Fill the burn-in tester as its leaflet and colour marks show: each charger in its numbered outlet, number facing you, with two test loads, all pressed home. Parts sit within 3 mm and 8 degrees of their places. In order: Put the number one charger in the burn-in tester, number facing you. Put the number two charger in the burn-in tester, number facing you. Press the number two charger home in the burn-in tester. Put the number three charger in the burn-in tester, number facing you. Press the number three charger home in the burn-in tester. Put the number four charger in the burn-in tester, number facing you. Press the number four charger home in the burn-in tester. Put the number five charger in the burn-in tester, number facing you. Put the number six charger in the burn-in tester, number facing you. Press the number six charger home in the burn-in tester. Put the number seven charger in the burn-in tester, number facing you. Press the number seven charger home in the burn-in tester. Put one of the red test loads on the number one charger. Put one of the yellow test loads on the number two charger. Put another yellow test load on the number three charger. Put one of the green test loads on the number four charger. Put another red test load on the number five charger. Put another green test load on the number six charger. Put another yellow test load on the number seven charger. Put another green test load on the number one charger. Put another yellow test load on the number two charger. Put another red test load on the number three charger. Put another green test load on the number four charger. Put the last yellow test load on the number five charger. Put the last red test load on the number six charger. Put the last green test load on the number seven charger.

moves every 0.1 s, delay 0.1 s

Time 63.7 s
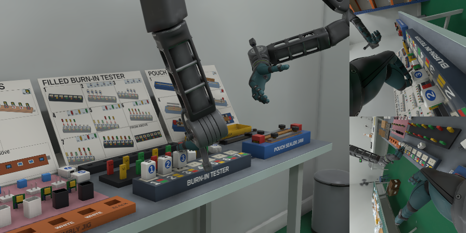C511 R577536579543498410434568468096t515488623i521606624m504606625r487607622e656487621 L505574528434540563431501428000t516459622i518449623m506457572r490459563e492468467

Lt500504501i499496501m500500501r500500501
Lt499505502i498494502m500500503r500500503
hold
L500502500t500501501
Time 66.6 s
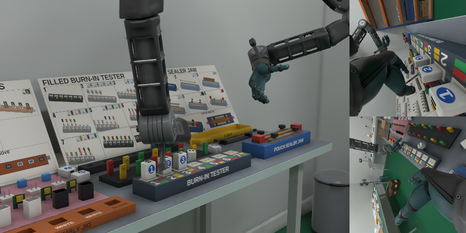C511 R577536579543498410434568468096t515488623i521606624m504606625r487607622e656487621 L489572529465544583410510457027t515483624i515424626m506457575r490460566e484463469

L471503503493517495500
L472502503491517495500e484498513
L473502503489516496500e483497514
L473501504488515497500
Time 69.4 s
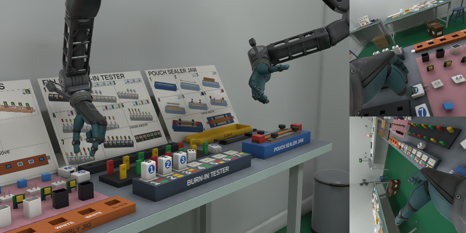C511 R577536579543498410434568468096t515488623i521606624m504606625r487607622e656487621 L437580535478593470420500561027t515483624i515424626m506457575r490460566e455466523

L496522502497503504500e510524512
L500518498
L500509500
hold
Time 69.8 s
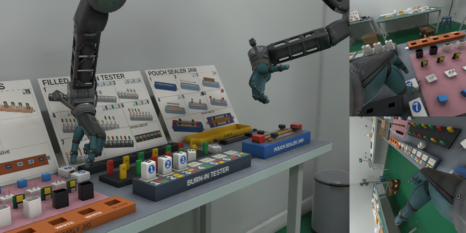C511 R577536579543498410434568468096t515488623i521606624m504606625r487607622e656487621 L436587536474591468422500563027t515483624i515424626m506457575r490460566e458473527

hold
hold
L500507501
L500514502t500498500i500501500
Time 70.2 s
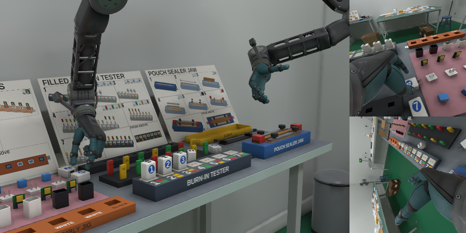C511 R577536579543498410434568468096t515488623i521606624m504606625r487607622e656487621 L435588536474591469422499563027t515483624i515424626m506457575r490460566e459474528

L501518503t501489498i501510498m500500499r500500499
L501516501t500496500i500504500r500501500
L500510500t501486498i501514498m500500498r500500499
Lt501485497i502514497m500500497r500500497
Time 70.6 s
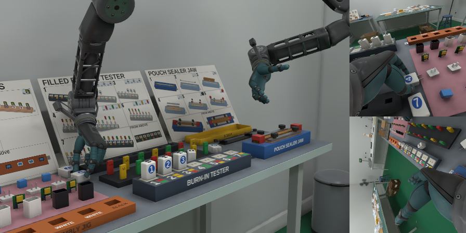C511 R577536579543498410434568468096t515488623i521606624m504606625r487607622e656487621 L436594536474591468422499562018t515476624i515430625m506457573r490460566e462479532

Lt500503500i500498500m500500501r500499500
Lt500496499i500505499r500500501
Lt502478494i503523493m500500499r500500499
Lt504461484i506538483m500500497r500500497
Lt505457480i507542479
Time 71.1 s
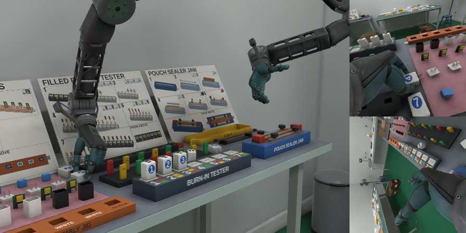C511 R577536579543498410434568468096t515488623i521606624m504606625r487607622e656487621 L436594536474591469422499563014t515474624i516433625m506457571r490459563e462479532

Lt506457479i507542478m500500497r500500497
Lt506457479m500500497r500500497
Lm500500497
Lm500500497r500499497
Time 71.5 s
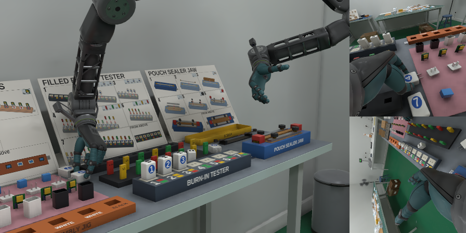C511 R577536579543498410434568468096t515488623i521606624m504606625r487607622e656487621 L436594536474591469422499563013t515473624i515432625m507457568r490459560e462479532

hold
L500498500t505459480m500500497r500499497
L500489500
L500477500
L499462500m500499498r500499499
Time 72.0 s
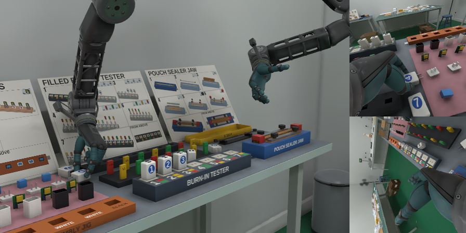C511 R577536579543498410434568468096t515488623i521606624m504606625r487607622e656487621 L436590537474591469422499563013t515473624i515432625m507457565r490458557e460475529

L500453500
L504455499505498496500
L509465499510495492500
L512479498512492490500
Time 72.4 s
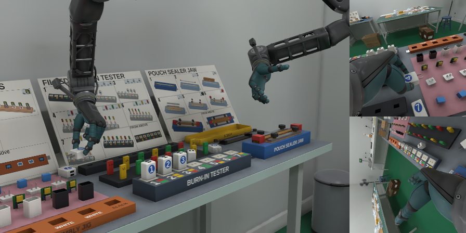C511 R577536580543498410434568468096t515488623i521606624m504606625r487607622e656487621 L437574537477594473421499561014t515473624i515432625m507456563r490457556e455461515

L513491498514491490500
L514498499515491490500
L514499497515492490500
L514499498515492490500
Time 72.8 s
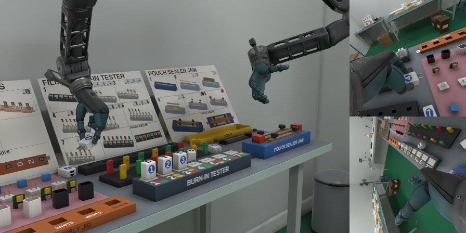C511 R577536579543498410434568468096t515488623i521606624m504606625r487607622e656487621 L443570537493599491414499551014t515473624i515432625m507456563r490457556e457458504

L515499498516492491500
L516500498516492492500
L517500497516492492500
L517499497517492492500
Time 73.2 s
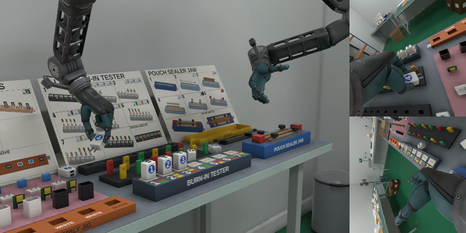C511 R577536579543498410434568468096t515488623i521606624m504606625r487607622e656487621 L450570537505599513409499541014t515473624i515432625m507456563r490457556e461457494

L518499497517492493500
L520500497517492494500
L521500498518492494500
L522500498518492495500
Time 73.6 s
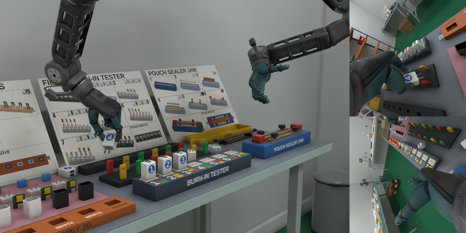C511 R577536579543498410434568468096t515488623i521606624m504606625r487607622e656487621 L459570537512591541404499528014t515473624i515432625m507456563r490457556e466457484

L523500498517492495500
L525501498517492496500
L527501498518491497500
L529500498517490498500
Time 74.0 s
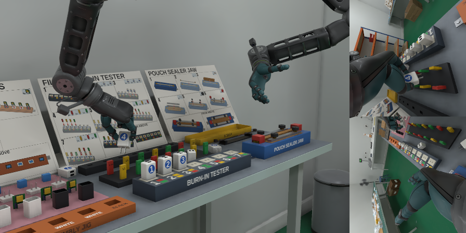C511 R577536579543498410434568468096t515488623i521606624m504606625r487607622e656487621 L468569537511579560402499518014t515473624i515432625m507456563r490457556e472456477

L530500498517489498500
L531500499516488499500
L532501499515487500500
L533500500514487500500
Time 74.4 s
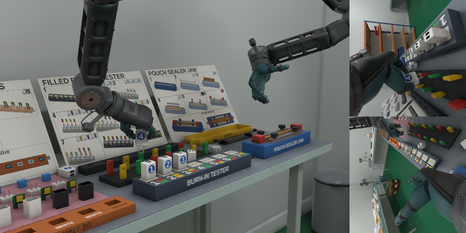C511 R577536579543498410434568468096t515488623i521606624m504606625r487607622e656487621 L482569538498560580400498499014t515473624i515432625m507456563r490457556e478456472

L534500500513486501500
L534500500511484502500
L533499500510482502500
L531499501508482501500
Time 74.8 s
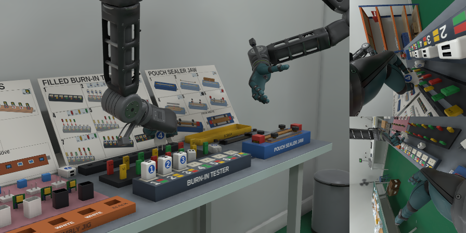C511 R577536579543498410434568468096t515488623i521606624m504606625r487607622e656487621 L493569538481548586402498480014t515473624i515432625m507456563r490457556e483457468

L528499501506481501500
L527499502504481501500e509510498
L526500501503481501500
L525499502502480501500
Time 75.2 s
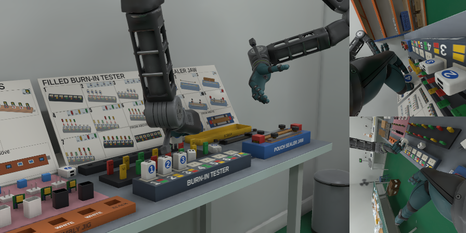C511 R577536579543498410434568468096t515488623i521606624m504606625r487607622e656487621 L504568538458541581411499454014t515473624i515432625m507456563r490457556e487461467

L524500502501480501500
L522506502500482500500
L519514502500484500500
L512520502500490500500
